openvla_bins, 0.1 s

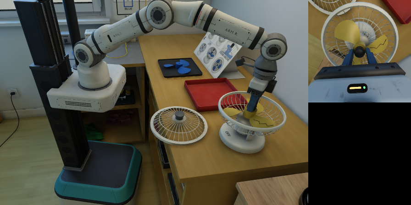R 361 10 795, -2 82 58, 61 -44 65, 39. Base. Camera 630, 2 -81 -58

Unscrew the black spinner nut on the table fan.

128 128 128 127 160 151 104 128 128 128
